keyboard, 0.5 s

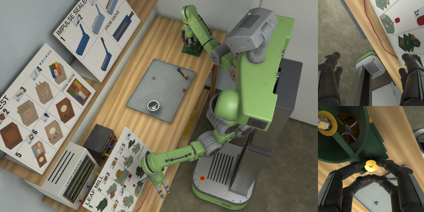R 79 1451 1340, 0 100 0, 53 0 -85, 18, tips 18 -17 146, 18 18 146, -18 6 142, -18 -4 142. L -123 1431 434, 0 100 0, -55 0 84, 126, tips 18 74 147, 18 -74 147, -18 -74 147, -18 74 147. Base. Camera 1580, -7 85 52, 100 8 0

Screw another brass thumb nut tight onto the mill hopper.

R> d3 f1 w2 x15 thumb 0 -1 1 index 0 2 1 middle 0 3 2 ring 0 -3 2
